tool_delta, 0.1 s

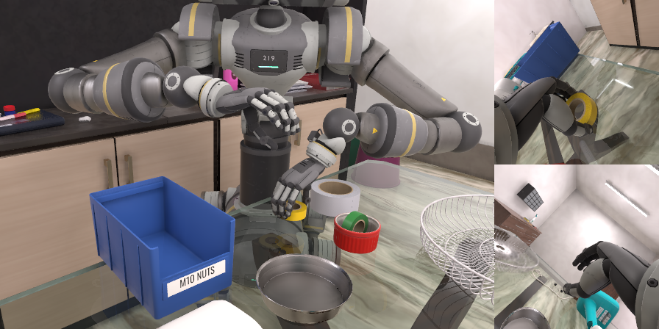R 60 181 638, 59 71 -39, 59 -70 -39, 36, tips 12 15 105, 17 64 105, 3 64 105, -11 64 102, -23 65 92. L 104 386 803, -1 100 2, 89 0 46, 55, tips 13 -6 105, 17 -73 105, 3 -73 105, -10 -69 102, -23 -70 92. Camera 432, 1 34 94, 100 -3 0

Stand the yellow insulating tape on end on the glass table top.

R500500500500500500499t500500500i500499500m500499500r500500500l500500500 L505502519500497502486t500483499i500511499m500506499r500500500l500499500
